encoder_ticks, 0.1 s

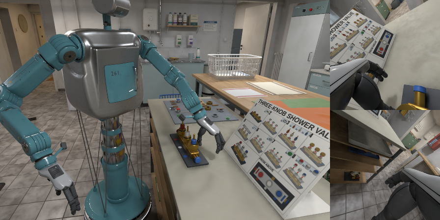R joints -28 48 10 102 45 -36 5, 332 -460 798, 0 0 -100, 100 0 0, 96, tips 15 -12 123, 21 106 124, 4 106 125. L joints 61 2 -69 51 20 -63 62, 620 43 873, -1 0 -100, -99 -12 1, 70, tips 5 -5 123, 23 -89 126, 7 -90 125. Torso joints 376. Base. Camera 915 -681 1337, -56 75 -36, 80 60 1
1729,2592,2160,3213,2556,1637,2102,96,15,-12,123,21,106,124,4,106,125,2746,2069,1267,2633,2279,1327,2752,70,5,-5,123,23,-89,126,7,-90,125,376,0,0,2048

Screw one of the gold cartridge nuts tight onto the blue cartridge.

1730,2592,2158,3211,2557,1639,2100,96,15,-12,123,21,106,124,4,106,125,2762,2029,1232,2592,2288,1335,2784,66,13,-9,124,23,-90,126,7,-89,126,377,0,0,2048
